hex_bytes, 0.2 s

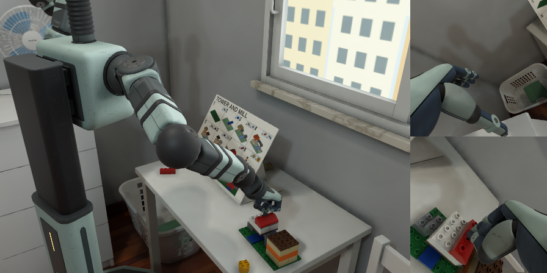R 177 693 901, 2 100 2, 89 -3 45, 0, tips 18 36 68, 16 34 102, 5 37 62, -8 34 56. L -482 326 1485, 0 100 0, -67 0 -75, 81, tips 13 10 103, 18 -89 104, 3 -90 105, -11 -90 102. Base. Camera 792, -1 43 90, 100 1 0

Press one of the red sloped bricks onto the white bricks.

7FE803837800800800FFF80080080080080F8018008008008008008007FC804800800800800000800800800800800800800800800800800800800800800
